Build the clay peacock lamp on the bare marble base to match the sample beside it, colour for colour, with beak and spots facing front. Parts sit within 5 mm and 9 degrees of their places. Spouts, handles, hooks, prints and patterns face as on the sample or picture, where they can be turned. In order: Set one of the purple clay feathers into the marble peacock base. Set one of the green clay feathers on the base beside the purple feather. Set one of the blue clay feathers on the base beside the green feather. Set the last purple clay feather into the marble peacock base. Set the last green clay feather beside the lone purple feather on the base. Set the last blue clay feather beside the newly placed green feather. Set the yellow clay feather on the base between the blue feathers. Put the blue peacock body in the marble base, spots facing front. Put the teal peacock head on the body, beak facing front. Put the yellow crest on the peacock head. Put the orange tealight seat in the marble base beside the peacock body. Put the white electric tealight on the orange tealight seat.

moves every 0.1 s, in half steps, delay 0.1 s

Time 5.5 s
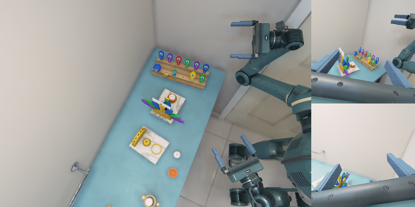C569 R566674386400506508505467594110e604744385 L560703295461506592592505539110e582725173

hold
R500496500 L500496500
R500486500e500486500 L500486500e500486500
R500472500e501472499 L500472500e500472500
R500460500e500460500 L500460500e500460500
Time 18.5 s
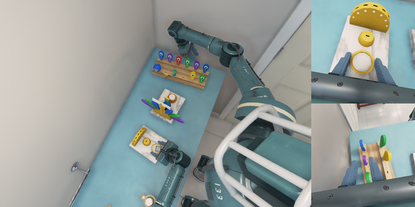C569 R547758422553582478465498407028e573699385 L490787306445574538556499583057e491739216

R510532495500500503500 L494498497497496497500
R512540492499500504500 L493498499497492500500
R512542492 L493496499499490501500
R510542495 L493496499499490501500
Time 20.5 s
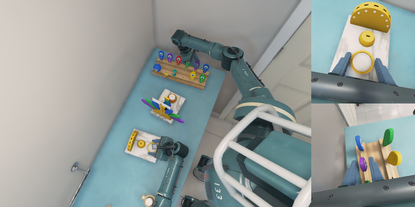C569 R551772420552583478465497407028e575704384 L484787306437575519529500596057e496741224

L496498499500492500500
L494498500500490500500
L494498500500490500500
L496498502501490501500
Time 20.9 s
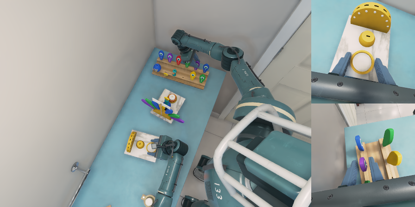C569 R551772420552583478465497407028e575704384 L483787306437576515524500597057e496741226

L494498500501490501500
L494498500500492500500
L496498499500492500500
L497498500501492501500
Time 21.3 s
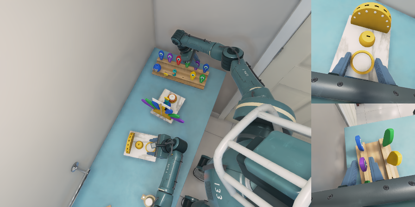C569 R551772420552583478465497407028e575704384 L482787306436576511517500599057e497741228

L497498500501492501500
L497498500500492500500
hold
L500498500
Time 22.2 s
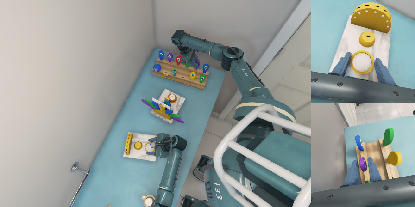C569 R551772420552583478464497407018e575704384 L481787306435576507511500599057e499741230

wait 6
L501496501
hold
hold
R500486500 L501498499
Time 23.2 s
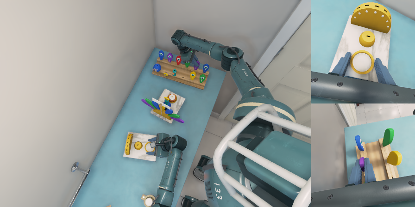C569 R551772420552583478465497407008e575704384 L481787306435576507511500599057e499741230

R500472500 L501502499
R503458500 L501506499
R501448499501500501500 L500512500
R503444494505494507500 L500516500
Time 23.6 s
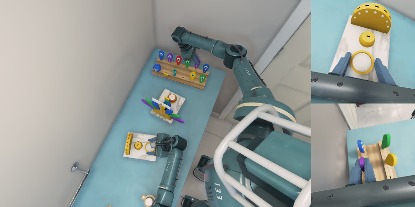C569 R551765420551583478465498406008e577702385 L481787306435575507511500599057e499741230

R505442488509486511500 L501518499
R508442483512480514500
R506444478514476518500
R497450473511474521500
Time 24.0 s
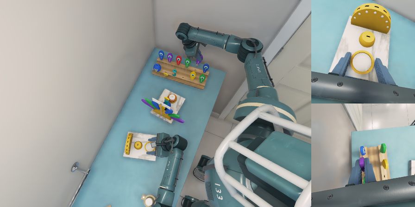C569 R552752417545589492476503403008e591695387 L481787307434574507510500599057e499741230

R486456468510472522500
R470466462505472521500
R454474456500472521500
R438486452495470520500
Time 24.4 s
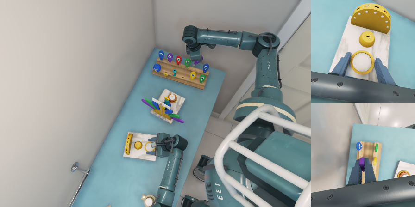C569 R548743409530595506496507400008e603686386 L481787307434574507510500599057e499741230

R428494451493470520500
R421500447490470520500e472512504
R419502443490470520500e466512505
R418502445491470519500
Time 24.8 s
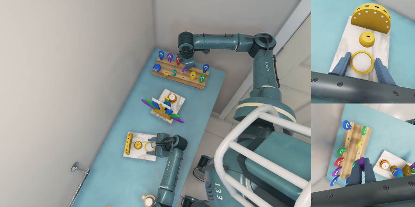C569 R529741396511599505522503402008e598688387 L481787307434574507510500599057e499741230

R418502445490470518500
R418502445488470519500
R418502445488470519500
R421502444488470519500
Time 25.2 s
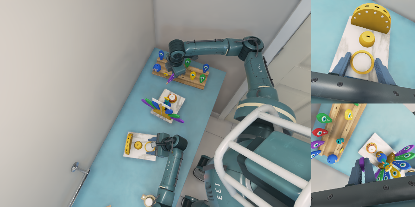C569 R514742385498600500541500409008e590693387 L481787307434574507510500599057e499741230

R419502443490470520500
R419500443490470520500
R419500443490470518500
R421500442490470518500
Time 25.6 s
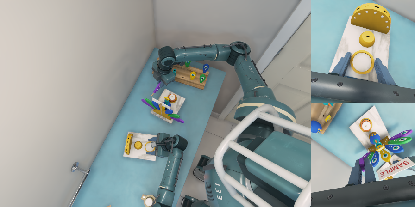C569 R496742373485598490561501421008e579698386 L481787307434574507510500599057e499741230

R421500442490470520500
R422500443490470520500
R422502443488470519500
R426510444488470516500e445514477
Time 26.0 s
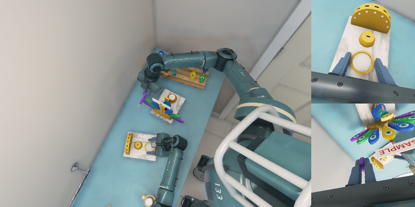C569 R476742358474593476579506439008e563705381 L481787307434574507510500599057e499741230

R432520447488468513500
R444534455488466511500
R454550461487466505500
R469568472489466498500
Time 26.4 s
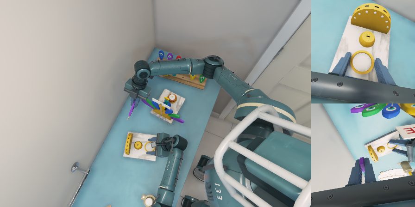C569 R463749347475588460591508460008e551709374 L481787307434574507510500599057e499741230

R482580478490466493500
R488584484491470492500
R492578488493474493500
R495558493496482496500
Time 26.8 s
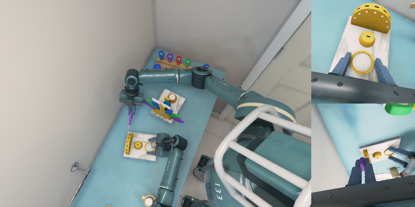C569 R460767343490586450598501482008e540713364 L481787307434574507510500599057e499741230

R499536499499492499500
R499518501
hold
hold
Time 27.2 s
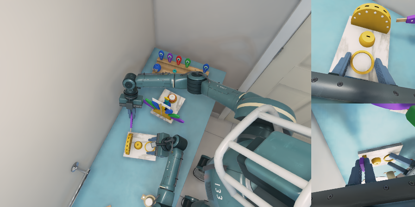C569 R460771343493586449599500486008e538714361 L481787307434574507510500599057e499741230

hold
hold
hold
R499502504
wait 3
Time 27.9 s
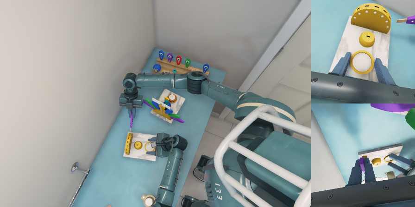C569 R460772343493586449599500486008e538714361 L481787307434574507510500599057e499741230

R499508499
R498516496499502501500
R500520494
R498518493497502500500
R497512489
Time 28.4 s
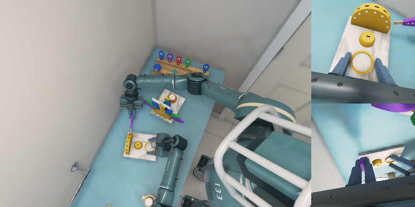C569 R460775342491585449599501485008e538716360 L481787307434574507510500599057e499741230

R497508489
R498506490
R498508487
R497508489500500500500
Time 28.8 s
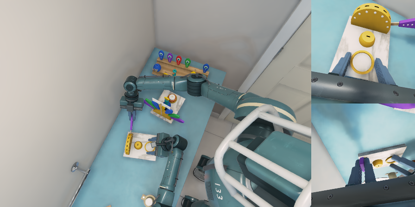C569 R460776341491585448599501484008e538716359 L481787307434574507510500599057e499741230

hold
hold
hold
R498506487
R496510480
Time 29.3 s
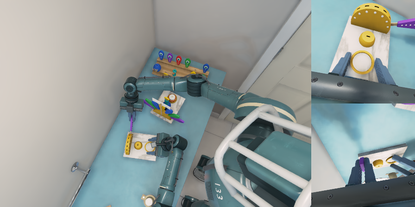C569 R460776340491585448599501484008e538716359 L481787307434574507510500600057e499741230

R496512478
R498510479
R498508485
hold
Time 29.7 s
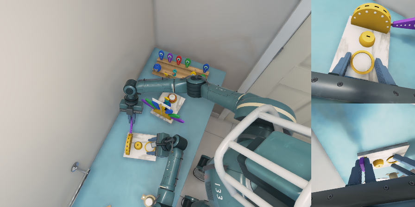C569 R459777337491585449599501484008e538717358 L481787306434574506509500600057e499741230

hold
R498504493500500500519
hold
hold
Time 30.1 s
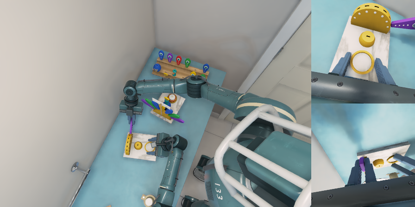C569 R459778336491585449599501484019e538718358 L481787307434575507510500600057e499741230

R499502501
hold
hold
hold
R499488501
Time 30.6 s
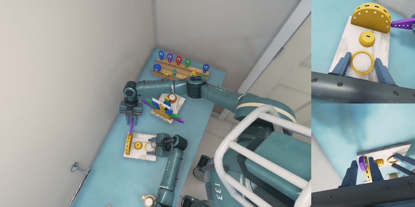C569 R459778336491585449599501484027e538718358 L481787307434575507510500600057e499741230

R499472504
R498450509
R496436513502504504500e513476531
R486446525505514513500
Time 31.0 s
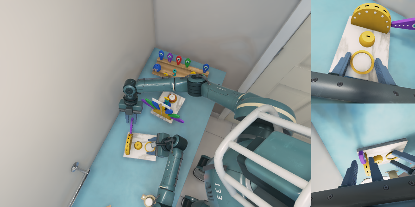C569 R459770337490585449599502483027e539715362 L481787307434575507510500600057e499741230

R478466539508522518500
R480480546509528519500
R484482550509530519500
R497486557508532515500
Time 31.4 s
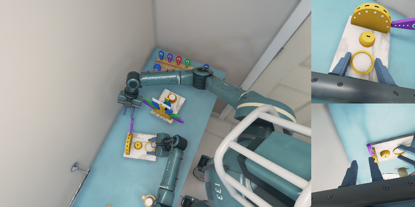C569 R455762344473586457594514469027e545714367 L481787307434575507510500600057e499741230

R513490563508534510500
R529492569507536504500
R543496571504536498500
R552498571503536494500
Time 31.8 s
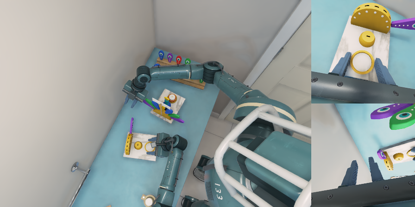C569 R460759360456586473580524445027e560713376 L481787307434575507510500600057e499741230

R556500572501536493500
R559500572501536493500
R559500572502536491500e555476523
R557500571502536491500e551472522
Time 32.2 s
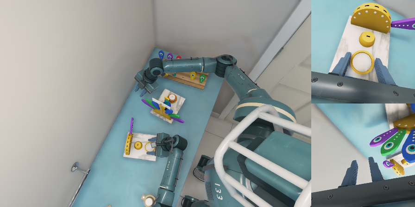C569 R471758374455588485565521427027e571711380 L481787307434575507510500600057e499741230

R557500571500536492500
R560500571500536492500
R560500571502534491500
R560500571502534491500
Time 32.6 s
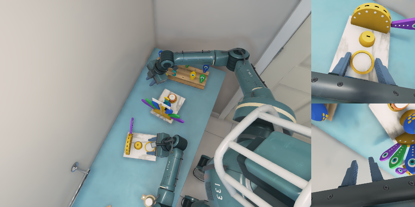C569 R485758389458591498544518412027e582705384 L481787307434575507510500600057e499741230

R562500569501536490500
R564500566498536490500
R567502560495536490500
R568502556494534489500
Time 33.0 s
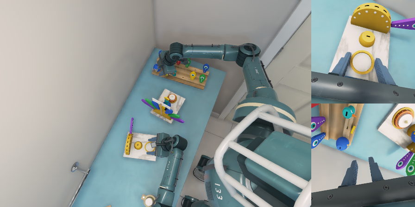C569 R501757406466594509516516403027e594699386 L481787307434575507510500600057e499741230

R572502552492534488500
R573502545489534488500
R573502542487532488500
R573502539485532487500
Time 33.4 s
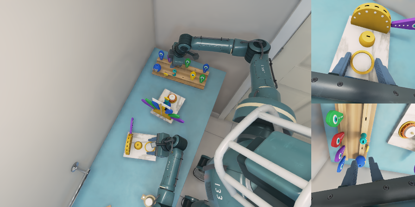C569 R515757415475596511494510401027e599695386 L481787307434575507510500600057e499741230

R573502536487530488500
R568506535487528488500
R560510530488526489500
R536518519493518493500
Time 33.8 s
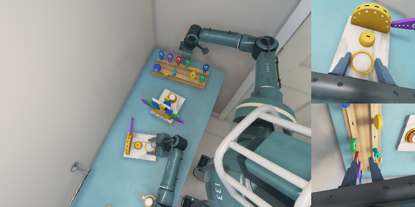C569 R531758423486599505472500404027e604690386 L481787307434575507510499600057e499741230

R516524509496508496500
R504516504
hold
R499502501
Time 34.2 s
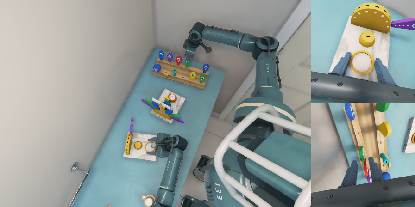C569 R537761426489599502464498407027e604691385 L481787307434575507510499599057e499741230

hold
hold
R497510503
R496522504501500499500
R494536503
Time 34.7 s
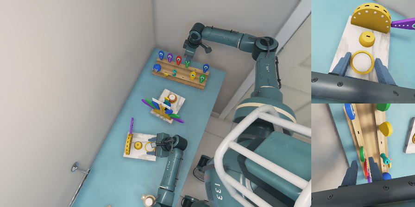C569 R537763426490599502464498407027e604691385 L481787307434575507510499599057e499741230

R494542503
R497536503
R499526501
R499516499
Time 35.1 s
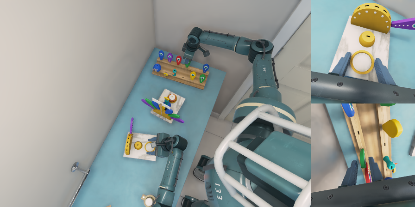C569 R536771427490599502464498407027e601695385 L481787307434575507510499599057e499741230

hold
R499500501
R499500501501500501473
hold
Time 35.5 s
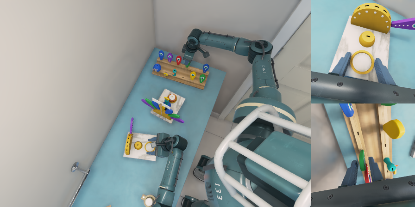C569 R536772427490599502464499407027e601696385 L481787307434575507510499599057e499741230

hold
hold
hold
hold
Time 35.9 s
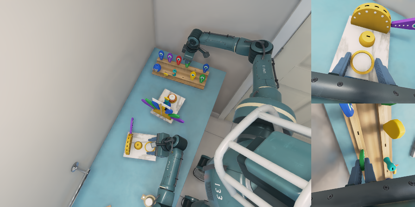C569 R536772426489599503464499407008e601696385 L481787307434575507510499599057e499741230

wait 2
R499488501
R499472501
R499456501
R497448497500498500500
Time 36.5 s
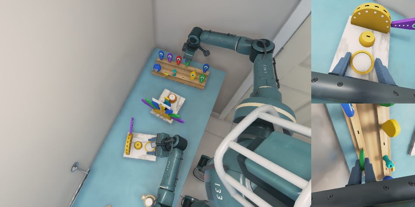C569 R536767427489599503464499407008e602694385 L481787307434575507510499599057e499741230

R489452479502488504500
R477460457505478507500
R464466441509472511500
R460472431509468514500
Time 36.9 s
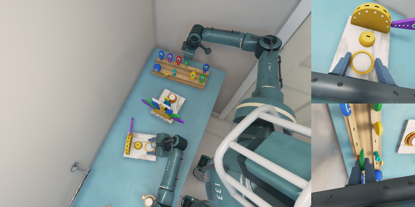C569 R531756418484598506478502403008e607687385 L481787307434575507510499599057e499741230

R460474428509466514500
R458472430509466514500
R455472430506466514500
R450474433504464514500
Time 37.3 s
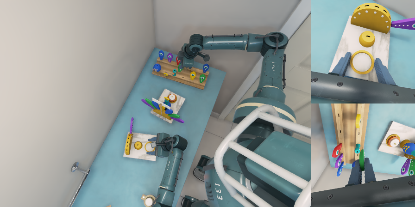C569 R523750404473596507500508400008e610684385 L481787307434575507510500599057e499741230

R443474435501464514500
R439474437499464513500
R436474439495464512500e465528506
R432476444493464510500
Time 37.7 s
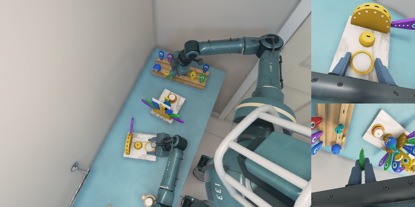C569 R510744389463593499527510404008e606687385 L481787307434575507510500599057e499741230

R429476447493464510500
R431478448491466510500
R431478448491466510500
R432480447491464510500
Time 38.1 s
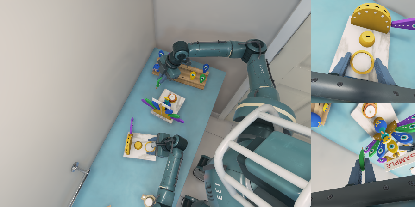C569 R493738376458588481554507416008e591698386 L481787307434575507510500599057e499741230

R434486448491464510500
R439496448489466509500
R444508446488466508500
R446518446486466506500
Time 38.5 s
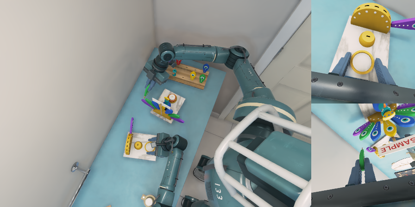C569 R481737365459584464572506431008e579703384 L481787307434575507510500599057e499741230

R451528447485466505500
R456538447485466505500
R459546447485466505500
R459548450486466504500
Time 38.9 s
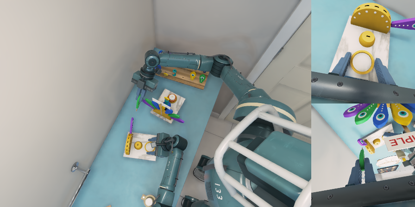C569 R469745352469576443589502454008e561712376 L481787307434575507510500599057e499741230

R461548451485466502500
R461548451485466502500
R464548451486468504500
R467544456487472502500
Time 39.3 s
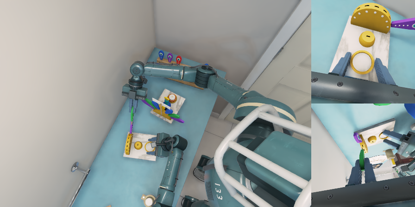C569 R461756340484568428598500479008e543715365 L481787307434575507510500599057e499741230

R479534467490482502500
R489526476496492502500
R497516492
R499506499
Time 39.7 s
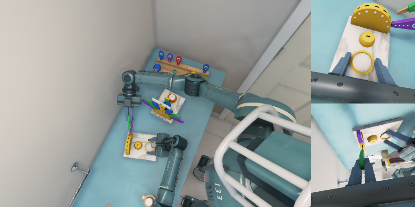C569 R458761335490565424599501488008e535715358 L481787307434575507510500599057e499741230

hold
hold
R501504499500502500500
R504508496500506500500
R503512494500506500500
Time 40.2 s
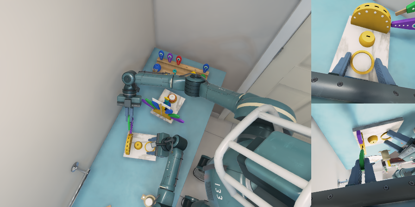C569 R458761334490565425599501487008e536715358 L481787307434575507510500599057e499741230

R500512492499504501500
R498512490
R497512492
R497516489
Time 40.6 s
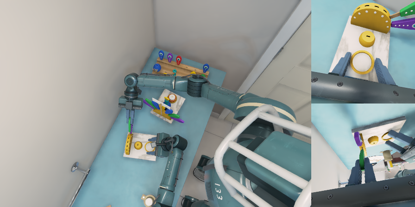C569 R459764333487565425599501484008e538718358 L481787307434575507510500599057e499741230

R496522483
R496522480
R496520483
R496514486
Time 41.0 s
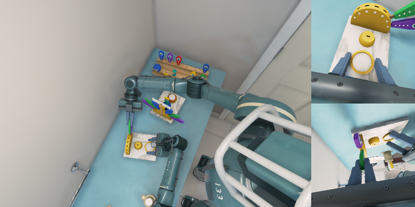C569 R458767330487564425599501484008e538719357 L481787307434575507510500600057e499741230

R497510492
hold
hold
R498506496500500500519
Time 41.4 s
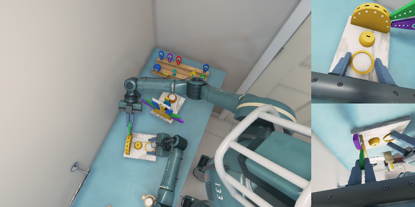C569 R458767329487565425599501484008e537719356 L481787307434575507510500600057e499741230

hold
hold
hold
hold
